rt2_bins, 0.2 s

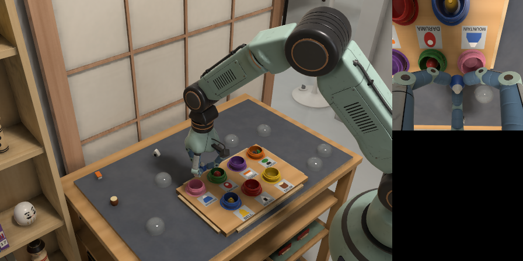R 150 -472 85, -1 0 -100, 87 -48 -1, 21, tips 0 -19 132, 16 9 132, -16 8 133. Base. Camera 727 209 861, -51 -63 -58, -78 63 0

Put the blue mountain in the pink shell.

0 144 132 119 128 128 128 244 128 128 128 128 128 128 128 128 128 128 128 128
